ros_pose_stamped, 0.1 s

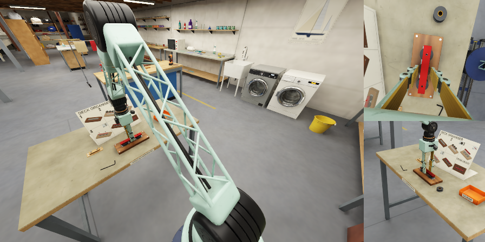R 840 -9 67, 0 0 -100, -100 0 0, 44. Base. Camera 44 152 769, 59 -53 -61, -67 -74 0
pose: {position: {x: 0.8400, y: -0.0087, z: 0.0668}, orientation: {x: -0.706, y: 0.708, z: 0.002, w: 0.000}}
gripper: {position: 0.0438}
base: {forward: 0.0000, left: 0.0000, turn_left: 0.000}

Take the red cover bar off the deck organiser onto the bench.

pose: {position: {x: 0.8407, y: -0.0079, z: 0.0666}, orientation: {x: -0.706, y: 0.708, z: 0.002, w: 0.000}}
gripper: {position: 0.0038}
base: {forward: 0.0000, left: 0.0001, turn_left: 0.000}
